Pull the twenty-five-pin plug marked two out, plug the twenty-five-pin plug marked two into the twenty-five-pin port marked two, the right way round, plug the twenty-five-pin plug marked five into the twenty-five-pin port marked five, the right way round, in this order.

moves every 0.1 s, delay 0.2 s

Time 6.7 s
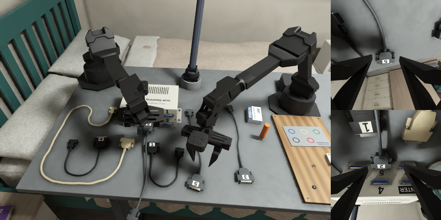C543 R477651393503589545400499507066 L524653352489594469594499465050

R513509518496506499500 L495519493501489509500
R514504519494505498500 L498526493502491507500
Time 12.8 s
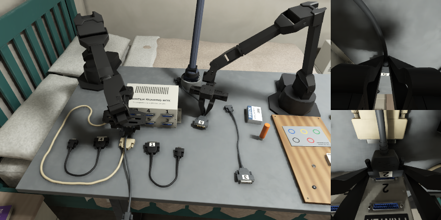C543 R461663401505591541401498516054 L534662412487594469598508481007

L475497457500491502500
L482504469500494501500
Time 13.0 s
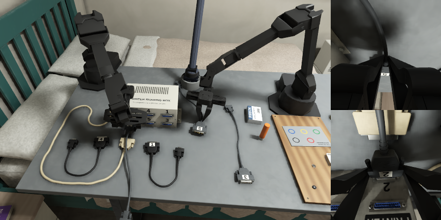C543 R462663402504591540401498515054 L530662402489594468599508489007

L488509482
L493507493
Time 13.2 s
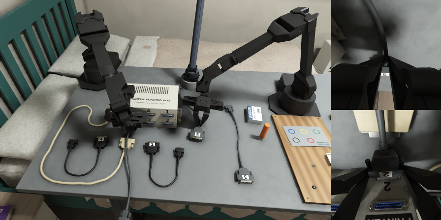C543 R462663402504591540401498515054 L528664397491594468599508493007

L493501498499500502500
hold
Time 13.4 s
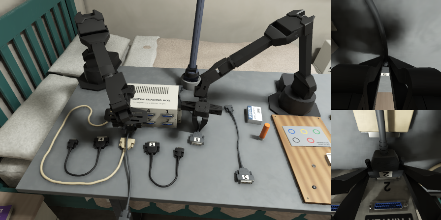C543 R462663402504591540401498515054 L528665396491594468600507493007

hold
R503485498
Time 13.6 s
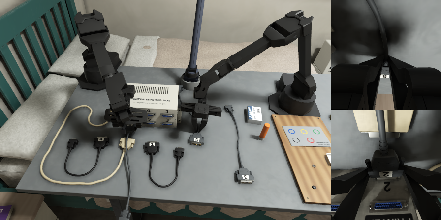C543 R462663402504591540401498515054 L527666396491594468600507493007

R503485500496500498500
R505485502497500498500
R507485504
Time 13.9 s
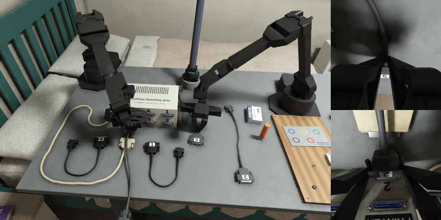C543 R462663402504591540401498515054 L527666396491594468600507493007

R508485504498499497500
hold
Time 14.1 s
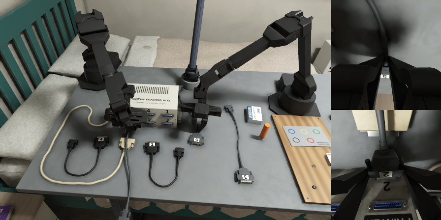C543 R462663403504591540401498515054 L527666396491594468600507493007

hold
R512485509499497497500
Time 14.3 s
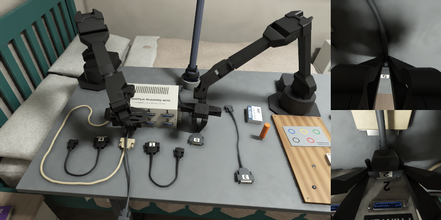C543 R462663403505591540401498515054 L527666396491594468600507494007

R516486515501496497500
R523487523503494497500
R530488530505492497500
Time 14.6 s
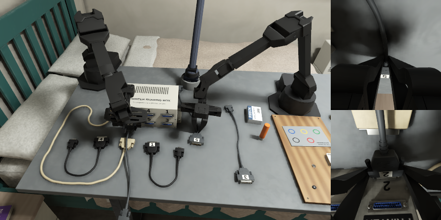C543 R462663403505591540401499515054 L527666396491594468600507494007

R536488537506490497500
R541489543508489497500
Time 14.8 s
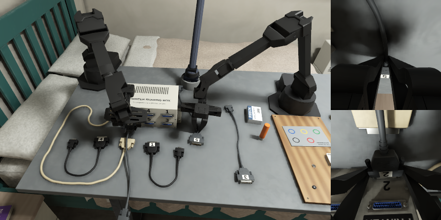C543 R462663403505591541401499515054 L527666396491594468600507494007

R544489545508488497500
R543489544
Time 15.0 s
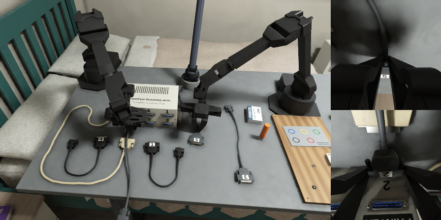C543 R462663403505591541401499515054 L527666396491594468600507494007

R532489531504491497500
R520488517501495498500
